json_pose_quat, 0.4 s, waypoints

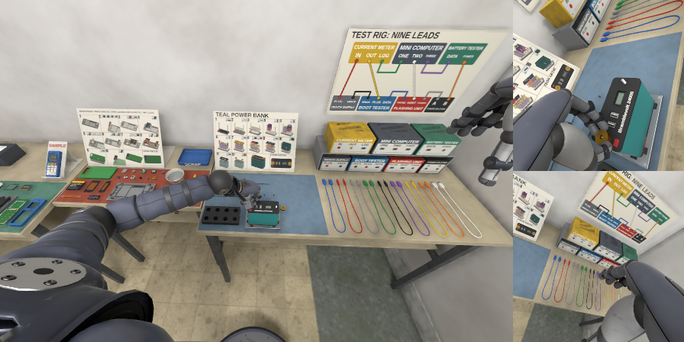R 443 -192 560, 0 0 -100, 100 0 0, 96, tips 15 -12 123, 21 106 124, 4 106 125, -13 107 122, -28 104 102. L 523 197 122, 0 1 -100, -90 43 1, 15, tips 16 -32 123, 23 -60 125, 6 -62 124, -10 -40 58, -21 -40 52. Base. Camera 125 28 740, 66 24 -71, 34 -94 0
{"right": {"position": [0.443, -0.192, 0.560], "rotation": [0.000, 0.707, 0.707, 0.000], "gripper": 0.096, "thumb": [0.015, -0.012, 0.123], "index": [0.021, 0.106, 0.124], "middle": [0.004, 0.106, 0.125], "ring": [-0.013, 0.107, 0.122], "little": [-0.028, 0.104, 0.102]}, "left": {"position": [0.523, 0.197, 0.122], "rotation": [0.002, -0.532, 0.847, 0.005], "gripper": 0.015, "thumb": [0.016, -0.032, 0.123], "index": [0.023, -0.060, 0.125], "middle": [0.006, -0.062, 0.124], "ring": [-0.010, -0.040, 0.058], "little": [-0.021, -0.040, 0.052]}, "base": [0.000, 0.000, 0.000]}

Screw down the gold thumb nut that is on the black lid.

{"right": {"position": [0.444, -0.192, 0.560]}, "left": {"position": [0.525, 0.199, 0.121], "rotation": [-0.001, -0.214, 0.977, 0.001], "gripper": 0.000, "thumb": [0.015, -0.044, 0.120], "index": [0.022, -0.054, 0.123], "middle": [0.006, -0.056, 0.122], "ring": [-0.010, -0.041, 0.057], "little": [-0.021, -0.041, 0.051]}}
